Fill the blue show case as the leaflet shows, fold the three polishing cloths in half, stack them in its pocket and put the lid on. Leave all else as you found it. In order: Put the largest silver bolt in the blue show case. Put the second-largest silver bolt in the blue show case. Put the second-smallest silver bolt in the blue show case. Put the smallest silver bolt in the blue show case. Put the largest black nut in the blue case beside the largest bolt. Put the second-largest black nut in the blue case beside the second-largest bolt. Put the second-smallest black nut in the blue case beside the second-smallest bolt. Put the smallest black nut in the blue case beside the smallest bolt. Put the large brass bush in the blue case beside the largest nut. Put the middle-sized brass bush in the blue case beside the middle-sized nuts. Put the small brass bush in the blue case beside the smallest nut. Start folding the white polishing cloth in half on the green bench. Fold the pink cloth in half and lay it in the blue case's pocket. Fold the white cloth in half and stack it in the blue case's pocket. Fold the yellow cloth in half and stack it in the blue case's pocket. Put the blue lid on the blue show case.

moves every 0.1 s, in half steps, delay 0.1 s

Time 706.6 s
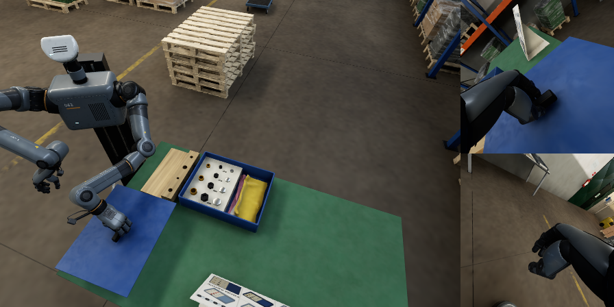C549 R303747402500600501409500459022t517528624i525566625m506566624r486566621e257647422 L391753356499600499406499534012t517468623i525440624m506440625r486441621e401727447

L500472502
L500478502
L500486502
hold
hold
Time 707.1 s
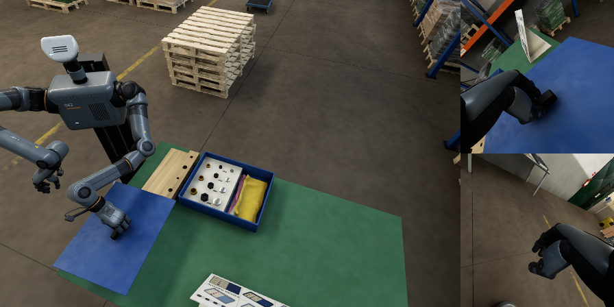C549 R303747402500600501409500459022t517528624i525566625m506566624r486566621e257647422 L391748356499600499406499534012t517468623i525440624m506440625r486441621e401725446

hold
Lm500514493r500507497
L498494502
hold
L498494502
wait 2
L504494504500502500500
